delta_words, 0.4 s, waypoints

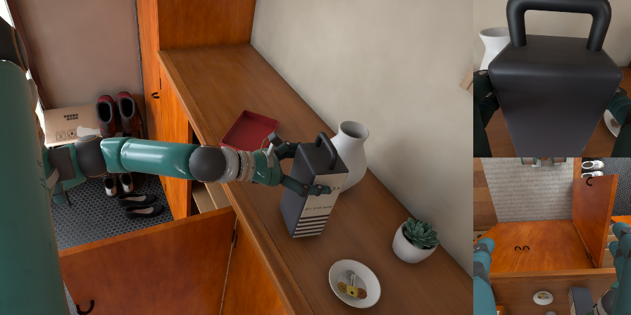R -177 364 227, 0 100 0, -39 0 92, 126, tips 0 -75 146, 12 74 147, -12 74 147. L 218 500 526, 96 18 22, 22 -1 -97, 94, tips 0 58 146, 12 -54 147, -12 -54 147. Camera 1601, 7 67 74, 99 -11 0

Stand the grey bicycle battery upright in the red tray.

R left 1 L left 4 up 54 away 8 tipright 1 close 15t500473500i500522499m500522499
